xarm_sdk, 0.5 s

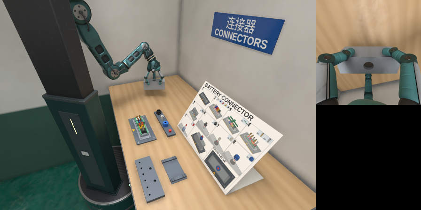R 352 -283 918, 1 0 -100, 25 97 0, 74, tips 0 -46 152, 41 23 152, -37 21 153. Base. Camera -657 -590 1432, 79 22 -56, 26 -97 -2
arm.set_servo_cartesian([351.7, -283.3, 918.5, 180.0, 0.5, 165.2])
arm.set_gripper_position(425)
arm.move_thumb(0.0, -46.5, 152.0)
arm.move_index(40.7, 23.5, 152.0)
arm.move_middle(-36.6, 21.1, 153.2)
base.move(0.0, 0.0, 0.0)

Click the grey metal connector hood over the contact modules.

arm.set_servo_cartesian([199.0, -293.3, 927.2, 180.0, 0.0, 137.4])
arm.set_gripper_position(339)
arm.move_thumb(0.0, -41.2, 151.2)
arm.move_index(36.1, 20.7, 151.3)
arm.move_middle(-24.1, 14.4, 150.3)
base.move(-0.1, 0.0, 0.0)
